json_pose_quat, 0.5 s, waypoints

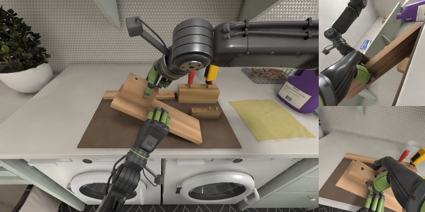R 456 37 199, 6 47 -88, 99 -13 0, 33, tips 15 22 124, 24 69 126, 6 71 126, -10 41 66, -22 39 60. L 443 -7 99, 99 -14 -4, 5 60 -80, 11, tips 15 -31 125, 21 -57 125, 5 -56 124, -12 -53 120, -27 -54 108. Base. Head 0 41. Camera 107 0 437, 75 0 -66, 0 -100 0
{"right": {"position": [0.456, 0.037, 0.199], "rotation": [0.163, -0.728, -0.640, -0.183], "gripper": 0.033, "thumb": [0.015, 0.022, 0.124], "index": [0.024, 0.069, 0.126], "middle": [0.006, 0.071, 0.126], "ring": [-0.010, 0.041, 0.066], "little": [-0.022, 0.039, 0.060]}, "left": {"position": [0.443, -0.007, 0.099], "rotation": [0.595, -0.279, 0.666, -0.353], "gripper": 0.011, "thumb": [0.015, -0.031, 0.125], "index": [0.021, -0.057, 0.125], "middle": [0.005, -0.056, 0.124], "ring": [-0.012, -0.053, 0.120], "little": [-0.027, -0.054, 0.108]}, "base": [0.000, 0.000, 0.000], "head": [-0.001, 0.719]}

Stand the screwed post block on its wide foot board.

{"right": {"gripper": 0.015, "thumb": [0.019, 0.060, 0.110], "index": [0.022, 0.050, 0.119], "middle": [0.006, 0.051, 0.118], "ring": [-0.010, 0.040, 0.060], "little": [-0.020, 0.039, 0.055]}, "left": {"position": [0.443, -0.008, 0.100], "rotation": [0.597, -0.277, 0.666, -0.351], "gripper": 0.000, "thumb": [0.013, -0.079, 0.098], "index": [0.019, -0.026, 0.107], "middle": [0.005, -0.049, 0.121], "ring": [-0.011, -0.048, 0.117]}, "head": [-0.004, 0.719]}
